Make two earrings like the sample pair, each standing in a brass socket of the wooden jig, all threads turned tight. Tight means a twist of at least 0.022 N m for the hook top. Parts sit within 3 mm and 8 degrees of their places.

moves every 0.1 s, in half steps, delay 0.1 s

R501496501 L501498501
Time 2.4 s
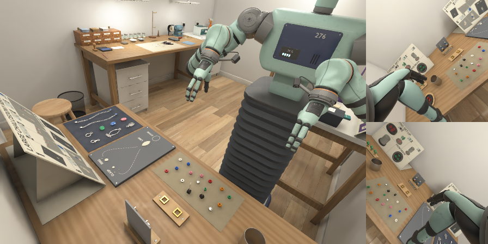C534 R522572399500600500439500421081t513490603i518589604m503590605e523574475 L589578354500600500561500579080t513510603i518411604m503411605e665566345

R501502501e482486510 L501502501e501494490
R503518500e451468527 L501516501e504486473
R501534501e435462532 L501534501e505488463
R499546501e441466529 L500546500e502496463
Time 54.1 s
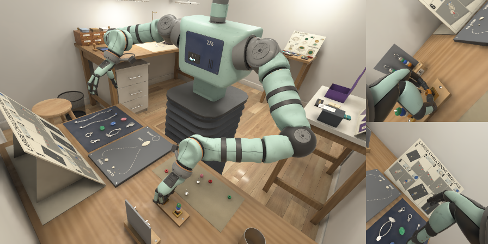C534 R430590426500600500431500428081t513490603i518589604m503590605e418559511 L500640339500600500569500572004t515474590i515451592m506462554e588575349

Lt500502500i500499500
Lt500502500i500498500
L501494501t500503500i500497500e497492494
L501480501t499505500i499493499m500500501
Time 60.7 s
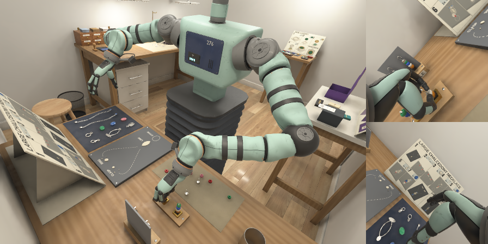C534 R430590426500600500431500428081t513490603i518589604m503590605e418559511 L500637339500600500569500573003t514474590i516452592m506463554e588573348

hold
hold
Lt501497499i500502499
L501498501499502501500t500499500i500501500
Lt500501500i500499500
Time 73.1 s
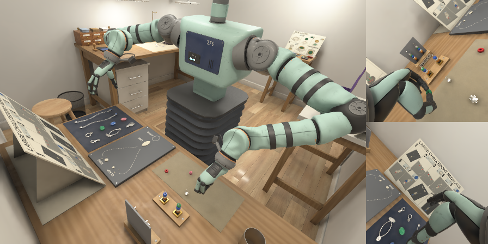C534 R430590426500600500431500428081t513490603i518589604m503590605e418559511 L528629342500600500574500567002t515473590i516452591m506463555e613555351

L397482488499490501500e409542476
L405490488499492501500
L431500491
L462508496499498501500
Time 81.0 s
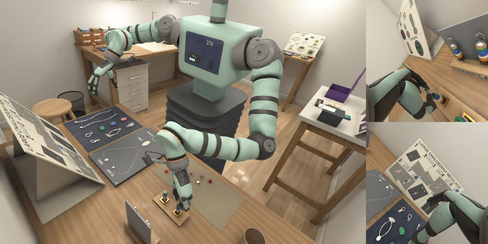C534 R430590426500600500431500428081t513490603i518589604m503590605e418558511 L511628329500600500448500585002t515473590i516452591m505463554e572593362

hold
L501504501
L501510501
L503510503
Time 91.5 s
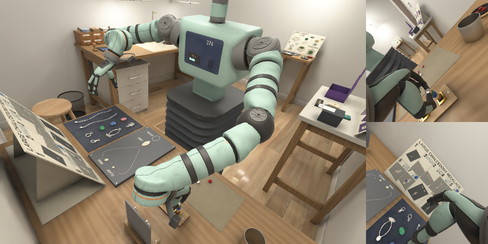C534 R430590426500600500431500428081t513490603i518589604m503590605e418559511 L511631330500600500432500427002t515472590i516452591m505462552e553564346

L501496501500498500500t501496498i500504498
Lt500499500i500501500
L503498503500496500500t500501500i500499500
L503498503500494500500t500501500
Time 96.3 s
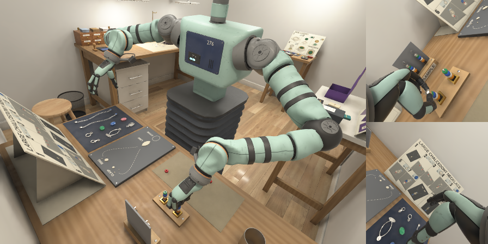C534 R430590426500600500431500428081t513490603i518589604m503590605e418559511 L511631329502600500585499553002t515473590i516453591m506463556e600568349

L501496499503586503500m500500498
L501494496501580501500
L499494499501580501500
L497496503501590501500m500499498
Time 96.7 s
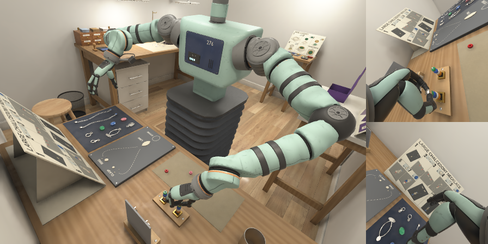C534 R430590426500600500431500428081t513490603i518589604m503590605e418559511 L511631329501600499600499492002t515473590i516453591m506463554e597556344

L499496504501602501500
L499496504501608501500
L500496506501610499500
L500496506501610499500
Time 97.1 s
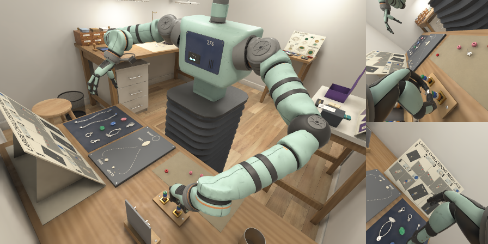C534 R430590426500600500431500428081t513490603i518589604m503590605e418559511 L511631329499600500557500418002t515473590i515453591m506462552e581564343

L500496506500608497500
L501496504497608497500
L501496504497608497500
L503496503497600497500
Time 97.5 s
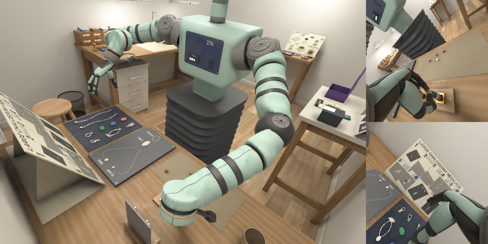C534 R430590426500600500431500428081t513490603i518589604m503590605e418558511 L510631330499600500479500402002t515473590i515453591m506462552e561565345

L503494503497588497500
L501496501499566496500
L501498501500542497500
L503496500499522499500
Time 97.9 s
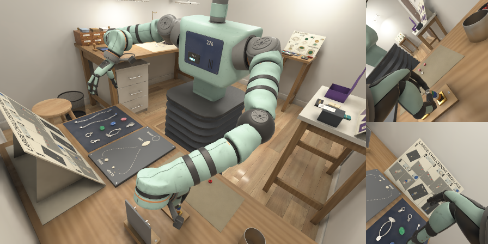C534 R430590426500600500431500428081t513490603i518589604m503590605e418558511 L511631330500600501434500425002t515473590i515453591m506462552e553564346

hold
hold
hold
Lt500496499i500503499
L501498501500498500500t500499500i500501500
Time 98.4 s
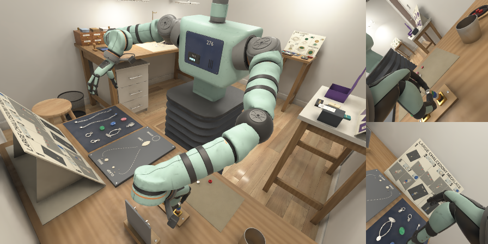C534 R430590426500600500431500428081t513490603i518589604m503590605e418558511 L511631330500600500432500427002t515473590i515453591m506462552e553564347

L501498501500496500500t500501500i500499500
L503498503499494501500t500502500i500498500
L503496503499486501500t500502499i500498499
L501496501500474500500t500503500i500498500
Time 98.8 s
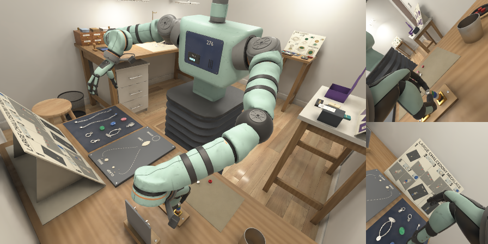C534 R430590426500600500431500428081t513490603i518589604m503590605e418558511 L511631330500600500435500424005t515474590i515451592m506462552e554564346

L500496500500450500500t500505500i499494500m500501503
L501498501500426500500t500502500i499494500m500501506
L503498500500408500500m500501507e552498487
L501496499501396501500t500499500m500501506
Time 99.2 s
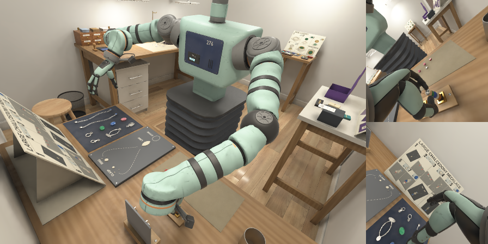C534 R429590426500600500431500428081t513490603i518589604m503590605e418558511 L510631330500600499465500406011t515478590i515446592m506463555e558565345

L501498499500392503500m500500504
L503498500500392503500
L503496500500392503500m500500502
L503496497500390503500e595484503
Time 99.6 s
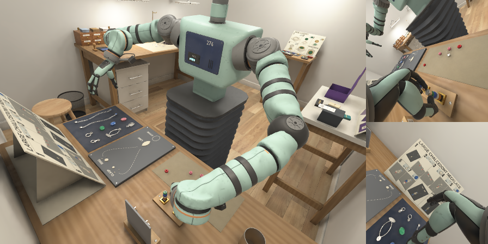C534 R430590426500600500431500428081t513490603i518589604m503590605e418559511 L510631329501600499553499415010t515477590i514444592m506464561e582564343

L504496499500390503500
L503498500499394501500
L501498501500404503500
L503496503500416503500
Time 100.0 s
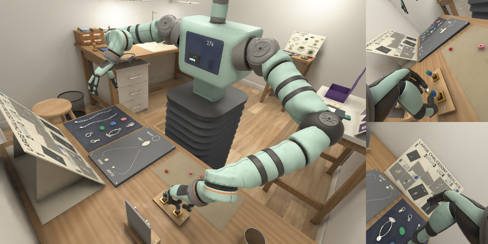C534 R430590426500600500431500428081t513490603i518589604m503590605e418559511 L511631328502600499598498480010t515477590i514444592m506464562e596557344

L503496506500422503500e524504510
L501498507500418503500e530556527
L503498503499408501500
L503496500497398500500
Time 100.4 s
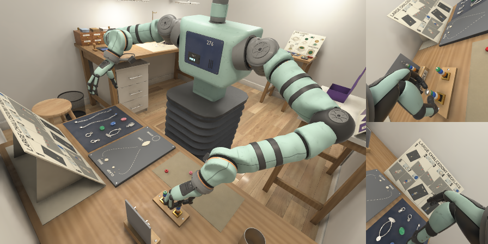C534 R430590426500600500431500427081t513490603i518589604m503590605e418559511 L511631329501600501594499533010t515477590i514444592m506464562e601560346

L501494499497392500500
L501496501497390500500
L503498503496392499500
L501498504497402497500
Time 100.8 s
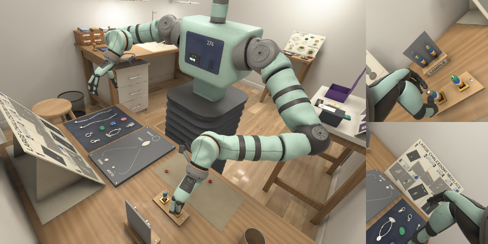C534 R430590426500600500431500428081t513490603i518589604m503590605e418559511 L511631329499600502542499591010t515477590i514444592m506464562e596576351

L501496504497414497500
L501496504497438497500
L501498504499462496500
L501498504500480497500
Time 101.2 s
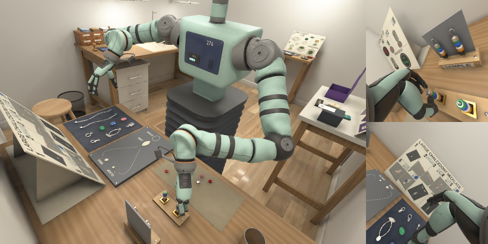C534 R430590426500600500431500428081t513490603i518589604m503590605e418559511 L511630329499600500476500597010t515477590i514444592m506464562e580591360

hold
hold
L501498501499502499500t500498500i500502500
L501498501500504500500t500495500i501505500
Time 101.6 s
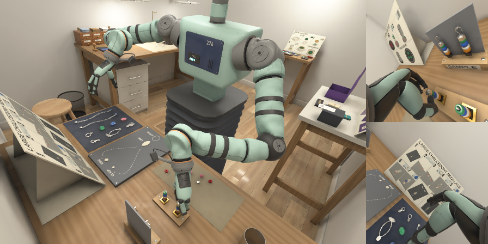C534 R430590426500600500431500428081t513490603i518589604m503590605e418559511 L511631329500600500471500596010t515477590i514444592m506464562e579592360

hold
L503498500500502500500i501505500
L503498500500504500500i500505500
L501496501500506500500t500499500i500505500
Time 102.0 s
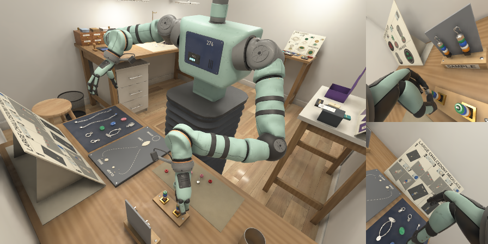C534 R430590426500600500431500428081t513490603i518589604m503590605e418559511 L511631329500600500473500596004t515473590i515449592m506464562e580592360

L501496501500514500500t500502499i500501499
L501496501500526500500t500499498i500502498m500500498
L501498499500550500500t501496497i501504497m500500497
L501498499500574500500t501495498
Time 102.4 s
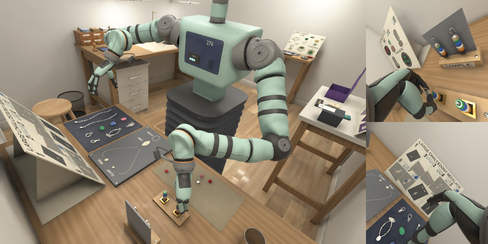C534 R430590426500600500431500428081t513490603i518589604m503590605e418559511 L511631329500600500484500599004t515474590i515451591m506464562e583589358

L500496500501592501500t501494498i501505498m500500497
L500496500501602501500m500500497e569422470
L501496501501608501500
L501496501501608501500t500494498i501505498m500500497
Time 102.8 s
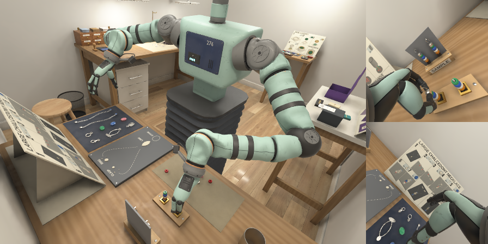C534 R430590426500600500431500428081t513490603i518589604m503590605e418559511 L511631329501600500548500588001t515473589i516452591m506464558e596576351

L500496500503600503500
L499496501503592503500e493428470
L500496500501588501500m500500498
L501496496501582501500
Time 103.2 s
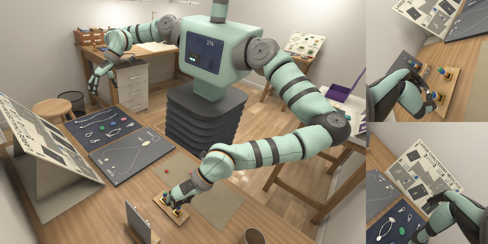C534 R430590426500600500431500428081t513490603i518589604m503590605e418559511 L511631329501600500596499529001t514472590i516452591m506464556e600560346

L500494497501582501500e473516496
L497494503503594500500m500499499
L497496506503604500500
L497496506501608501500
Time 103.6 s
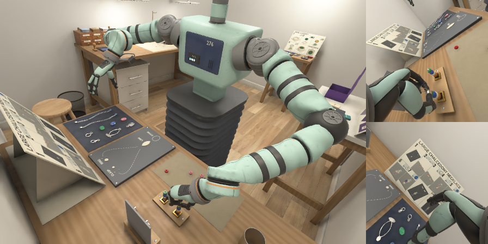C534 R430590426500600500431500428081t513490603i518589604m503590605e418559511 L511631329501600499593499464001t514472590i516452591m506464554e594560344

L500496506503608500500
L500496506501608499500
L500496506499610499500
L501496504499610499500
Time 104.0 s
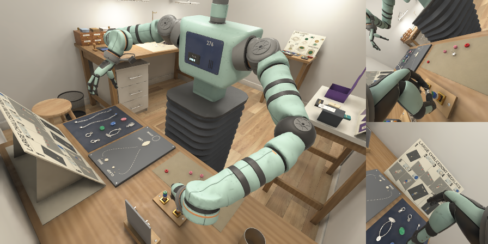C534 R430590426500600500431500428081t513490603i518589604m503590605e418559511 L510631329499600500538501407001t514472590i516452591m506463553e575565343

L501494504499608496500
L501496504499598496500
L503496503497586497500e445492511
L503496503497564497500
